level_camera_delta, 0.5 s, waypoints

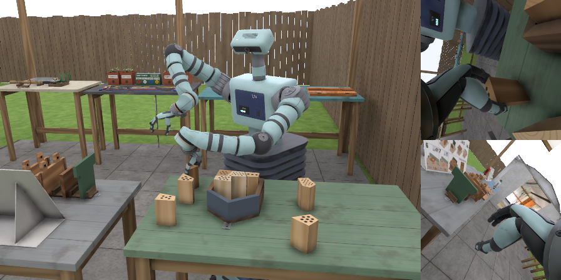R -244 474 1634, -25 97 2, -97 -25 6, 51, tips 13 7 105, 18 71 106, 3 71 105. L -86 580 1429, -29 94 18, -52 0 -85, 54, tips 13 -4 105, 17 -71 106, 4 -71 106. Base. Camera 1491, 0 30 95, 100 2 0

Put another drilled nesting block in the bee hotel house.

R500500500500500500501t500500500i500500500m500501500 L509485491500490500482t501483499i500509499m500507499 B500500500
